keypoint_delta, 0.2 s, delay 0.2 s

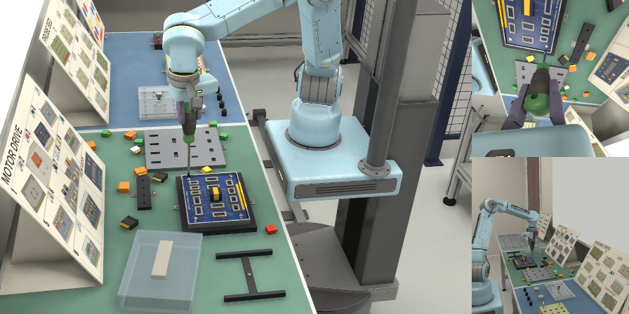R -95 659 1175, -2 100 2, -84 0 -54, 31. Base. Camera 852, 2 54 84, 100 -4 0

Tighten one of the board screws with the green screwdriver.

R499503503484500478529500530 B500500500
